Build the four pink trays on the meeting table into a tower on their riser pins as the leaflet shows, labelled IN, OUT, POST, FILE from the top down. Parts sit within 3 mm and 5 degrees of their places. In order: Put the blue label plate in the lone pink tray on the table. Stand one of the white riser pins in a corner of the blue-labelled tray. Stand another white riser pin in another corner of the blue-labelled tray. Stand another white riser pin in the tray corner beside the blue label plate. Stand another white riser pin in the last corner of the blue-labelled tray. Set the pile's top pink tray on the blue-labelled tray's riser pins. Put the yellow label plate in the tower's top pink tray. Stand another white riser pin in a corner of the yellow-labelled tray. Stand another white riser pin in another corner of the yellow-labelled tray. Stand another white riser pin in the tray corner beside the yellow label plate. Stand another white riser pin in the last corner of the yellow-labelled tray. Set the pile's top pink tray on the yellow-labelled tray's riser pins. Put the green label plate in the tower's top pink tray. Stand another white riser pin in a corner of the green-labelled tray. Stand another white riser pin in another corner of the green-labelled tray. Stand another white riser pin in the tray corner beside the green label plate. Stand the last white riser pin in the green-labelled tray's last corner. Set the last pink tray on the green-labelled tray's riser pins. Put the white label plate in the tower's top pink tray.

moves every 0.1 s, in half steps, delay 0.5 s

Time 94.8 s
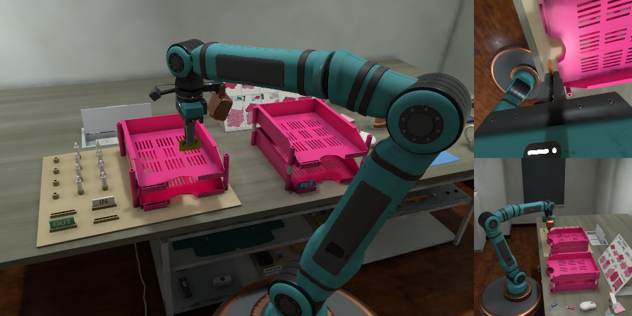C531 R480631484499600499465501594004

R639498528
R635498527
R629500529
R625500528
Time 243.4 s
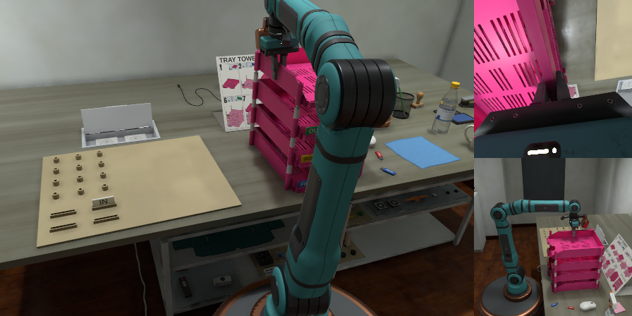C531 R538606547506600502407506465014

hold
hold
hold
hold
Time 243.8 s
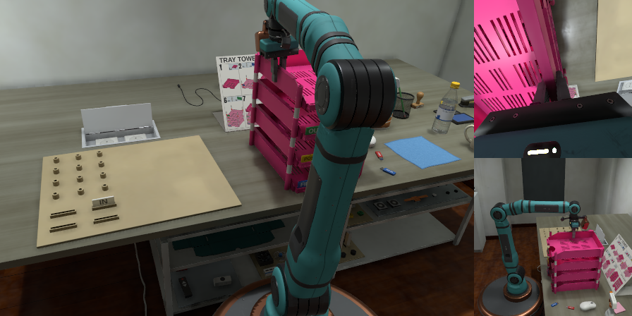C531 R538607547506600502407506465014

hold
R499496497
hold
hold
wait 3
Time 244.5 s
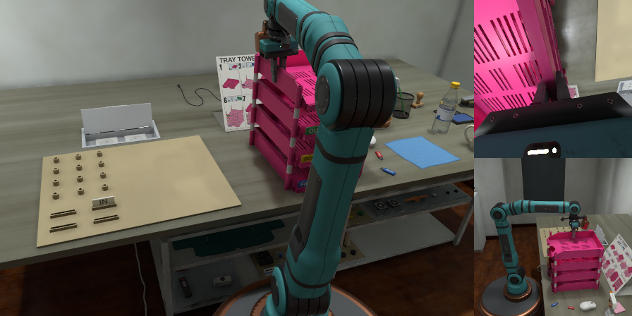C531 R538607547506600502407507465014

R501498498500500500532
hold
hold
hold
R499488497
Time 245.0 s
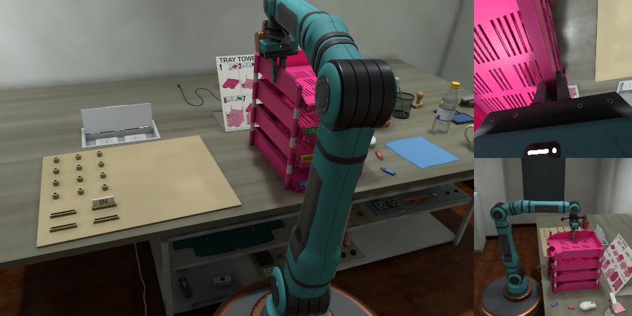C531 R538607547506600502407507465014

R499468497
R496438495500502500500
R491408492500504500500
R469410478500510500486
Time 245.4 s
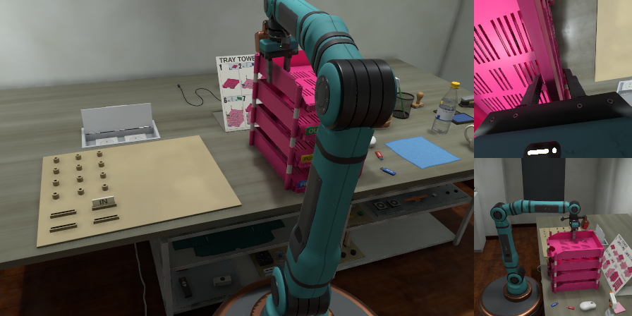C531 R538607547506600502407506465046

R434438458500522500500
R403480440499530502500
R387514432499536502500
R384536430499538502500
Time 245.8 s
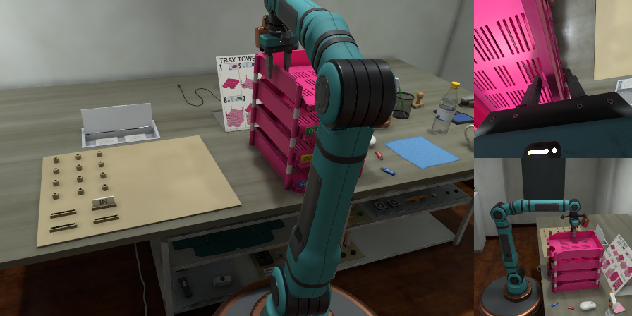C531 R538600547506600502406506466046

R385550428501540503500
R386558429501540503500
R386564429500540504500
R387566432500540504500
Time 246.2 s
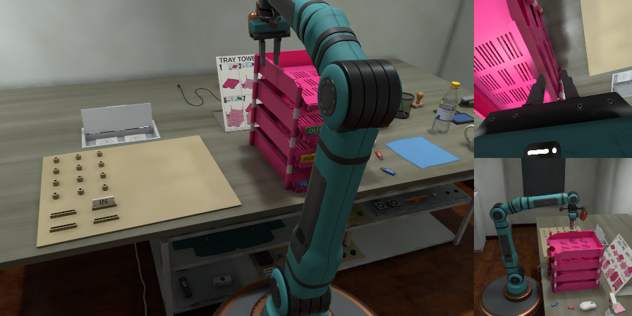C531 R525593539506600501402506479032

R388566430500540504500
R390568431501540503500
R388568430501540503500
R387568432501540503500
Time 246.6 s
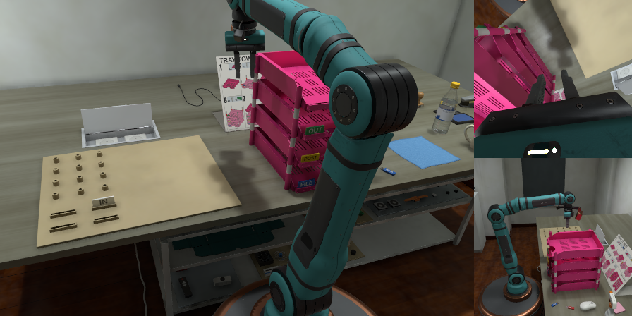C531 R507602529506600500400506501032

R387568432500540504500
R389568433500540504500
R389566433500540504500
R389566433501540503500
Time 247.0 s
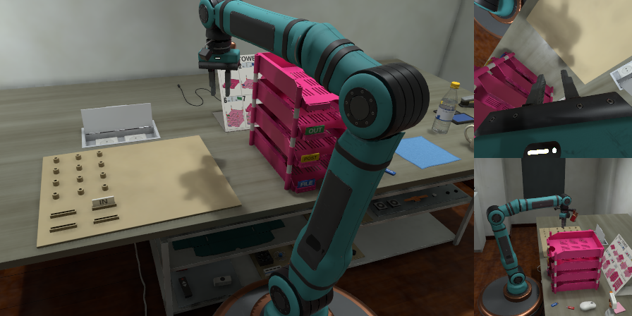C531 R489613518505600500403505522032

R389568433501540503500
R389568433501540503500
R390568431500540504500
R389568433501540503500
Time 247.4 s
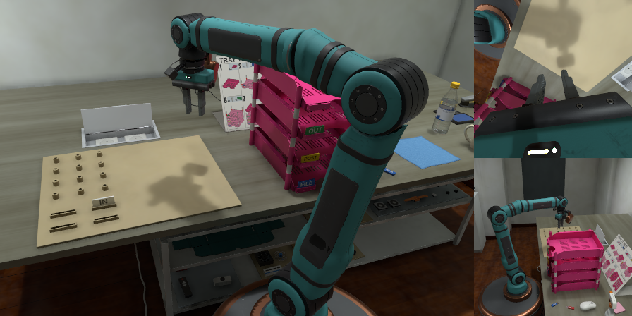C531 R469625506503600499411503546032

R389568433501538503500
R389570433501538503500
R390570434501540503500
R392572435501540503500
